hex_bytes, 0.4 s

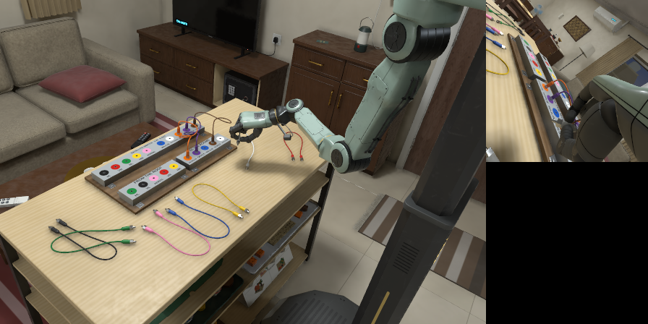R 53 826 1313, -43 87 22, -90 -41 -16, 0, tips 22 44 129, 24 68 131, 8 54 76, -14 52 67. Base. Camera 931, 5 58 81, 100 -9 0

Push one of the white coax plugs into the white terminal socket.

6EA89682670362452CFFF8017CF81A7FD82781B800800800800800800800800800
